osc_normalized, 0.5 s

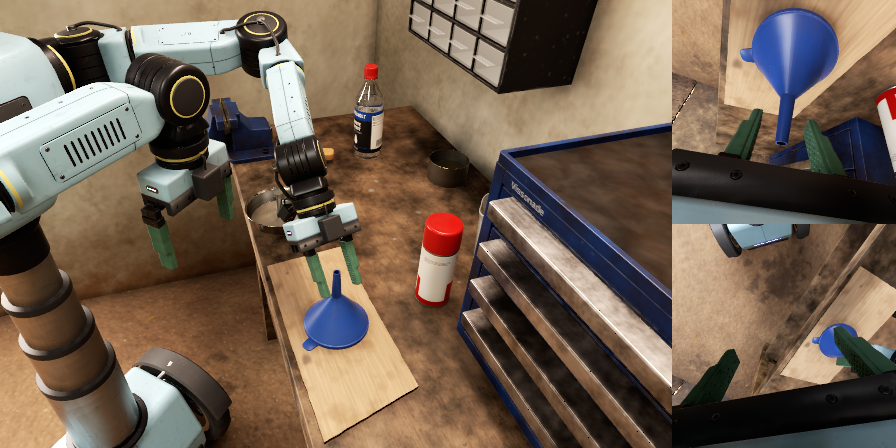R 419 51 251, 0 0 -100, 0 100 0, 110. L 573 181 112, 49 -29 -82, 51 86 0, 49. Camera 827 -326 676, -36 70 -61, 89 46 1

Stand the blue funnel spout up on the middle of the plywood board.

[0.000, 0.000, 0.000, 0.000, 0.000, 0.000, -1.00, -0.028, 0.014, 0.123, 0.000, 0.000, 0.000, -0.02]
